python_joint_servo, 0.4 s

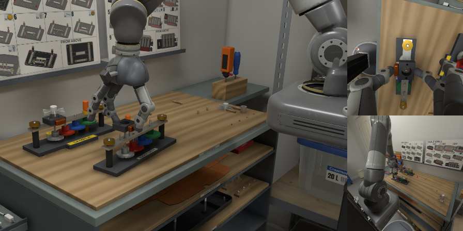R joints -13 29 27 109 -34 52 35, 486 299 1017, 3 0 -100, 100 5 3, 49, tips 0 -40 176, 30 95 176, 0 33 178, -30 95 176. Torso joints 835. Base. Camera -183 1071 1375, 53 -79 -32, -82 -57 4
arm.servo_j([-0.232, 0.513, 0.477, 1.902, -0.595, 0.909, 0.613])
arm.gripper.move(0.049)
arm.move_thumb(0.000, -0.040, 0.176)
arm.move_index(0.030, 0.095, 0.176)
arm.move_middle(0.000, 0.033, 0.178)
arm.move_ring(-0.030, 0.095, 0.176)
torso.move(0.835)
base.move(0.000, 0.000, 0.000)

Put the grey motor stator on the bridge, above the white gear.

arm.servo_j([-0.220, 0.527, 0.479, 1.899, -0.581, 0.902, 0.606])
arm.gripper.move(0.035)
arm.move_thumb(0.000, -0.027, 0.173)
arm.move_middle(0.000, 0.017, 0.173)
arm.move_ring(-0.030, 0.095, 0.177)
